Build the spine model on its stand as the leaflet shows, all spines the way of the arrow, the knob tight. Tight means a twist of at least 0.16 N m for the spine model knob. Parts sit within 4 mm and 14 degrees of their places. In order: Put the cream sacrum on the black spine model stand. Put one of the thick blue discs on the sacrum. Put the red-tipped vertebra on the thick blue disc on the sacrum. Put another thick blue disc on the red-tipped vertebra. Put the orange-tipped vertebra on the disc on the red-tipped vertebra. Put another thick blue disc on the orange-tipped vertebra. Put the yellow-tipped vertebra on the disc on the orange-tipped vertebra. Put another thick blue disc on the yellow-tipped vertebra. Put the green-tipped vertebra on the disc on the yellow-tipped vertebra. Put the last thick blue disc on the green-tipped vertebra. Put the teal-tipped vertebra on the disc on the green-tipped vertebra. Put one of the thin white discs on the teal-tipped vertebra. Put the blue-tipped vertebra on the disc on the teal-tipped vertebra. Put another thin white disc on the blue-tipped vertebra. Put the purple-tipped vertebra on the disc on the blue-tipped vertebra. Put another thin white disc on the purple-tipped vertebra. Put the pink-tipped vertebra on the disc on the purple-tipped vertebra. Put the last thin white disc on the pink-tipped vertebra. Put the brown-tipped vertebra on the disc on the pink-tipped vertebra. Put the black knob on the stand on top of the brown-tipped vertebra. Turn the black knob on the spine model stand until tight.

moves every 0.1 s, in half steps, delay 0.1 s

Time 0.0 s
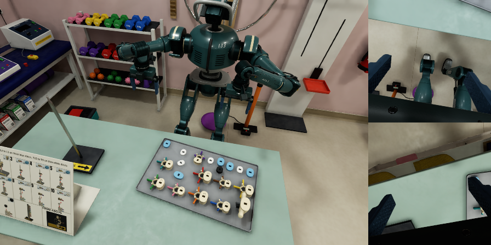C545 R455653458500600500596500473110e422630517 L565661433501600501403500526110e629637452

hold
L502500499
L508502499
L520506496501500502500
L534510494503500503500
L550512494503500503500
L563514495504500505500
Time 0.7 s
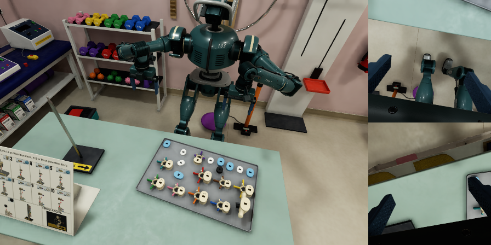C545 R455653458500600500596500473110e422630517 L570662432499600502403499526110e636638455

L575518497504498505500e570500542
L586518498502498506500
L594518501502500504500
L601516507502500504500
L604514515
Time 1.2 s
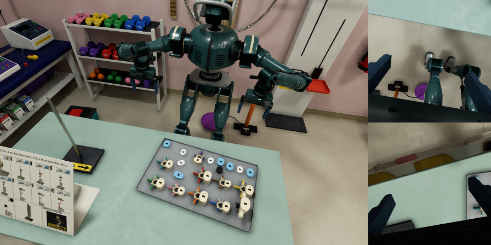C545 R455653458500600500596500473110e422630517 L589666431495600504403494525110e651639466

L607510522501498502500
L605508527498498501500
L602504531
L597500535497500497500
L589494536
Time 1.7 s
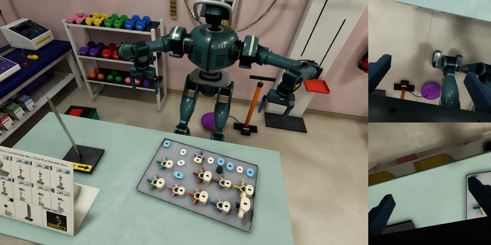C545 R455653458500600500596500473110e422630517 L619669438494600503403493525110e672632493

L579492538498500494500
L569490536498502494500
L560490533498502494500
L549490529498500494500
L538492523498500494500
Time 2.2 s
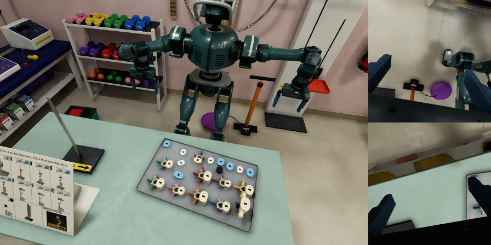C545 R455653458500600500596500473110e422630517 L638666447498600501403498526110e677623512

L525494518
L515496509
L506498504
hold
hold
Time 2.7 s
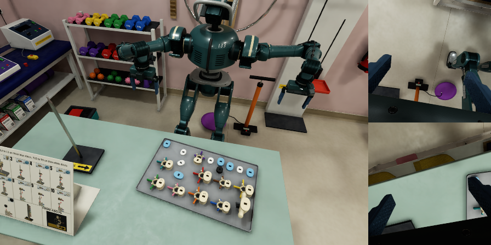C545 R455653458500600500596500473110e422630517 L643665450499600500403499526110e677621516

Le498490501
R500494500e500494500 L500494500e498486501
R500480500e500480500 L500480500e499480498
R500464500e500466500 L500464500e501470497
R500454500e500456500 L500454500e501456497
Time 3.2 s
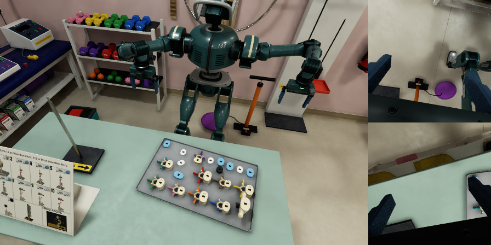C545 R455650458500600500596500473110e422626517 L643662450499600500403499526110e677617516

R500446500e501448497 L500444500e499452498
R500448500e501452497 L500450500e499456498
R500456500e500458500 L500458500e499460498
R500460500e500460500 L500460500e499460498
R500462500e500460500 L500460500e499460498
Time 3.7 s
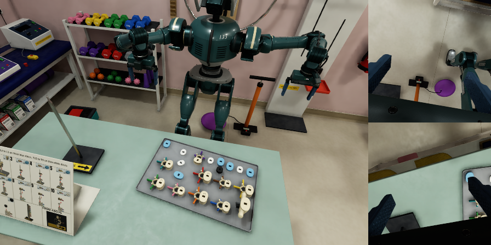C545 R455637458500600500596500473110e423614516 L643649450499600500403499526110e677605516

R500460500e500460500 L500460500e499460498
R500460500e500460500 L500460500e499460498
R500462500e500462500 L500462500e500460500
R500464500e500462500 L500464500e500458500
R500472500e499464503 L500472500e501456502
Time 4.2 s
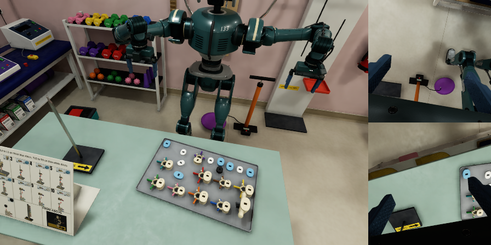C545 R455627458500600500596500473110e423604516 L643639450499600500403499526110e677595516

R500486500e496478502 L500486500e498470501
Le498488501
hold
hold
hold
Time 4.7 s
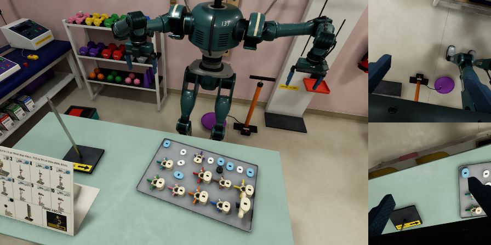C545 R455624458500600500596500473110e422601517 L643636450499600500403499526110e677591516

hold
B503500507
B508500520
B514500538
B520501552
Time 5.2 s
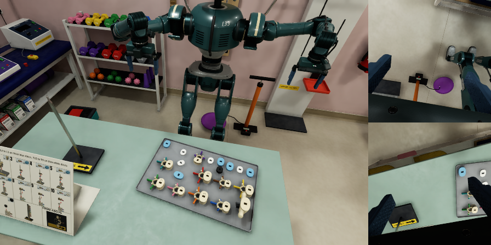C545 R460624450500600500598500478110e424601507 L647636453500600500402500521110e678591521

B524501563
B527502569
B527502570
B525501566
B521501557
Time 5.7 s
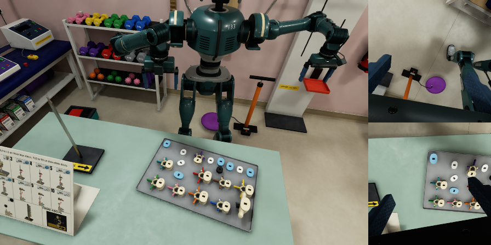C545 R485624418500600500600500502110e436601465 L666636466499600500400499496110e680591539

B516501544
B510500528
B505500513
B504499511
B508497524
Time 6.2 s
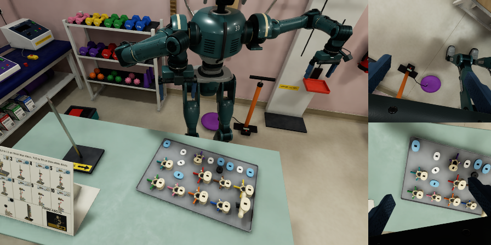C545 R497624407500600500599500512110e444601449 L673636473500600500401499486110e679591547

B515494542
B521493556
B524492566
B526492570
B525491569
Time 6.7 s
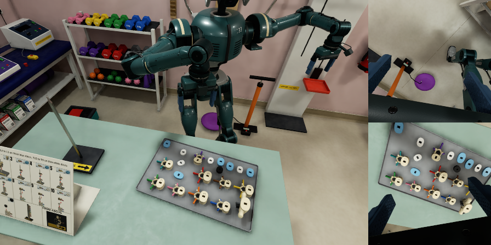C545 R521624389500600500595500532110e460601419 L680636489500600500406500467110e671591563

B523492564
B519494554
B514495540
R501498502 B508497523
hold
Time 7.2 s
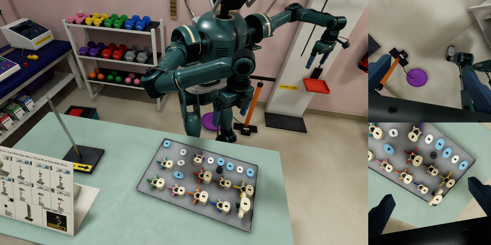C545 R544624377500600500588500548110e478601398 L684636503500600500413499451110e663591574

hold
hold
hold
L500500500502500499500
L500500500
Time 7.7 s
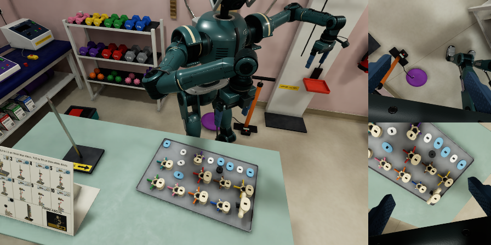C545 R544624377500600500588500548110e479601396 L683636503500600500413500451110e662591574

hold
hold
R499500498500502500500
R498500490499510498500
R495502472498524496500
R487506449496542495500
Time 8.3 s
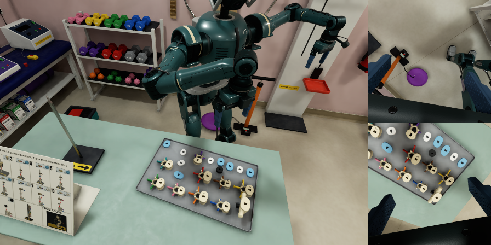C545 R544624375501600499591499541110e479601397 L684636503500600500413500451110e662591574

R474510424493560494500
R459512402492578491500e479498507
R441512386489594489500e475496508
R418514372486608488500e471492512
R387518361483620490500e467494514
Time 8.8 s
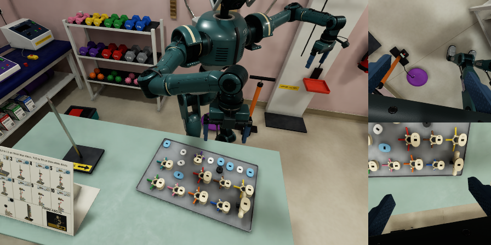C545 R531627349505599489594492468110e474600398 L683636503500600500413500451110e662591574

R356520361478626490500e468496511
R325520368475630491500e465498515
R297522384473632492500e464500517
R276518406469630494500e464498517
R263516433466626497500e466498517
